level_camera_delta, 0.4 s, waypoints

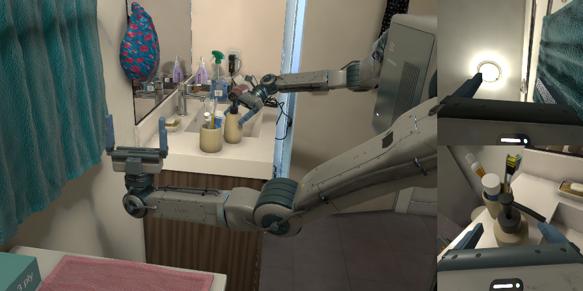R 71 489 1421, -72 58 -38, -47 0 88, 110. L -183 284 781, 0 -100 0, -100 0 8, 110. Camera 597, 1 40 92, 100 -2 0

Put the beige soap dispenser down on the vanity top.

R538476528500485500500 L500500500
